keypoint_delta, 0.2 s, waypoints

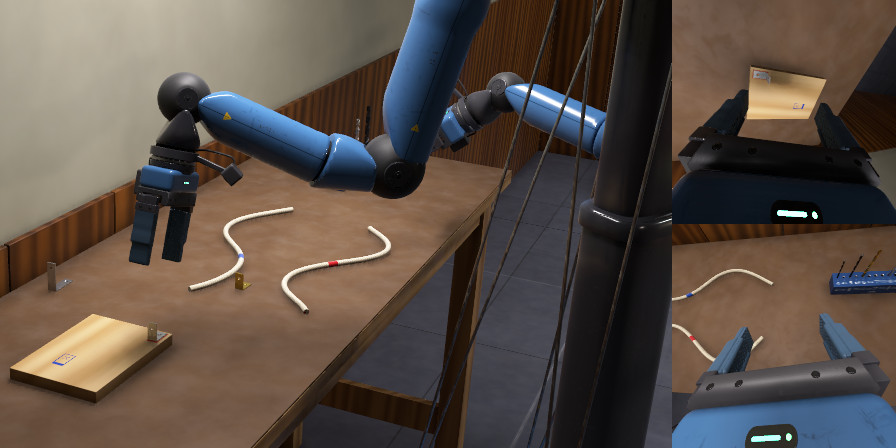R 178 618 2079, -75 62 22, 24 -5 97, 94. L -217 613 1476, -13 95 -28, -31 -31 -90, 94. Base. Camera 768, 2 35 94, 100 -6 0

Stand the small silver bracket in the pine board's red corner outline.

R499500500 L498501500502500499502499499 B501500500
